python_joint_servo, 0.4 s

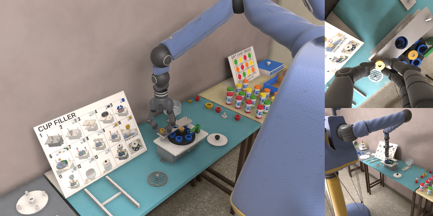R joints 104 24 -119 111 -65 4 -47, 685 -65 174, 0 0 -100, -75 -67 0, 15, tips 0 -20 176, 15 18 178, -15 17 177. Torso joints 797. Base. Camera -128 696 961, 62 -59 -52, -69 -72 -1
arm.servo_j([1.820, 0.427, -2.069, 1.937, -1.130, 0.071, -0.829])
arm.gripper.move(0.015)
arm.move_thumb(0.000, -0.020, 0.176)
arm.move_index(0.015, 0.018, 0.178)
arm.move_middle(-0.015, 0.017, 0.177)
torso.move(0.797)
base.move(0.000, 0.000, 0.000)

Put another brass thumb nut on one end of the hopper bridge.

arm.servo_j([1.781, 0.447, -2.017, 1.928, -1.176, 0.056, -0.280])
arm.gripper.move(0.000)
arm.move_thumb(0.000, -0.009, 0.172)
arm.move_index(0.015, 0.007, 0.174)
arm.move_middle(-0.015, 0.010, 0.175)
torso.move(0.798)
